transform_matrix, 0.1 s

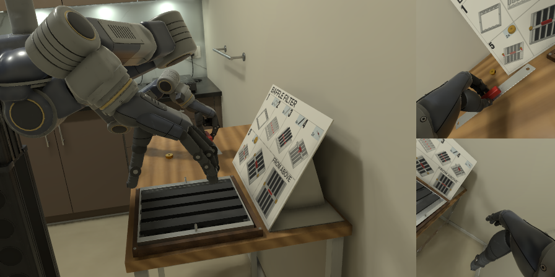R 329 -472 1137, 0 0 -100, 100 0 0, 96, tips 15 -12 123, 21 106 124, 4 106 125, -13 107 122, -28 104 102. L 489 222 946, 1 0 -100, -100 2 -1, 8, tips 16 -39 126, 21 -63 127, 3 -61 126, -10 -40 66, -21 -39 60. Base. Camera 317 -968 1370, 14 93 -34, 98 -17 -7
right matrix: 0.000 1.000 -0.002 0.329 1.000 0.000 -0.001 -0.472 -0.001 -0.002 -1.000 1.137; gripper: 0.096; thumb: 0.015 -0.012 0.123; index: 0.021 0.106 0.124; middle: 0.004 0.106 0.125; ring: -0.013 0.107 0.122; little: -0.028 0.104 0.102
left matrix: -0.020 -1.000 0.007 0.489 -1.000 0.020 0.001 0.222 -0.002 -0.007 -1.000 0.946; gripper: 0.008; thumb: 0.016 -0.039 0.126; index: 0.021 -0.063 0.127; middle: 0.003 -0.061 0.126; ring: -0.010 -0.040 0.066; little: -0.021 -0.039 0.060
base: 0.000 0.000 0.000

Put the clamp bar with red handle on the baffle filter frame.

right matrix: 0.000 1.000 -0.002 0.329 1.000 0.000 0.001 -0.472 0.001 -0.002 -1.000 1.137
left matrix: -0.021 -1.000 0.003 0.464 -1.000 0.021 0.000 0.165 0.000 -0.003 -1.000 0.946; gripper: 0.000; thumb: 0.017 -0.063 0.116; index: 0.021 -0.052 0.123; middle: 0.004 -0.050 0.121; little: -0.020 -0.039 0.060
